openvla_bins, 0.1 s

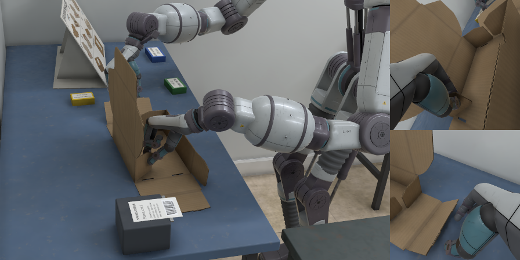R -228 -110 1869, 18 96 19, -87 25 -42, 30, tips 21 23 153, 22 93 155, 8 54 93. L -125 76 1548, -44 85 29, 82 52 -26, 0, tips 20 -51 152, 25 -67 155, 9 -56 78. Base. Camera 877, 6 -87 -49

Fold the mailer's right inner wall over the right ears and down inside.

132 137 121 126 128 127 66 128 128 128 128 128 128 128 128 128 128 128 128 128 128 128 0 128 128 128 128 128 128 128 128 128 128 128 128
